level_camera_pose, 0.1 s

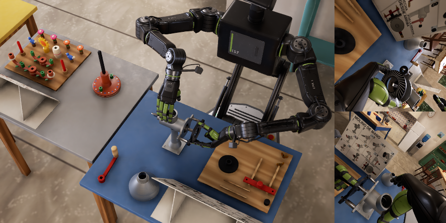R -21 1408 1081, 5 100 -3, -36 -1 -93, 96, tips 15 -12 123, 21 106 124, 4 106 125, -13 107 122, -28 104 102. L 76 1505 1029, -88 -5 46, 18 -95 25, 83, tips 15 0 125, 24 -98 127, 6 -96 126, -10 -43 56, -22 -42 51. Base. Camera 2475, -3 80 60, 100 3 0
R495852520505600497464499407096t500500500i500500500m500500500r500500500l500500500 L519876507412495546518405525083t500500500i500500500m500500500r500500500l500500500 B500500500

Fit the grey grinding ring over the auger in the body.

L517876508411494545519405524068t501472500i499511502m501518499l501501501
